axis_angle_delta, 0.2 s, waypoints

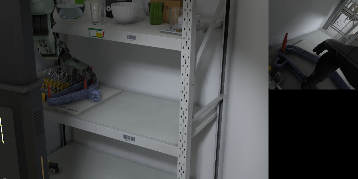R 731 216 75, 11 -9 -99, 13 -99 11, 115, tips 19 -13 147, 31 125 149, 8 125 150, -13 48 80. Base. Camera -1274 -1101 901, 84 41 -35, 44 -90 -1

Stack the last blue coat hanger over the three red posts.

position: -0.1 0.0 0.6; thumb: 0.0 0.0 0.0; index: 0.0 0.0 0.0; middle: 0.0 0.0 0.0; ring: 0.0 0.0 0.0
base: 0.0 0.0 0.0
